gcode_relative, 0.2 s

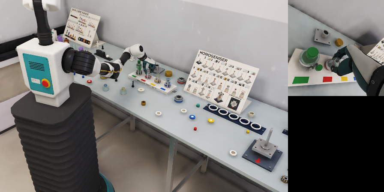R 688 -292 74, -1 0 -100, 75 -66 -1, 19, tips 16 28 125, 24 63 126, 7 63 125, -10 43 56, -22 41 51. Base. Camera -993 -837 1017, 79 27 -55, 34 -94 2

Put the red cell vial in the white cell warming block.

G91 G1 X0.0 Y-0.2 Z-3.5 A0.0 B0.0 C0.0 S5.0
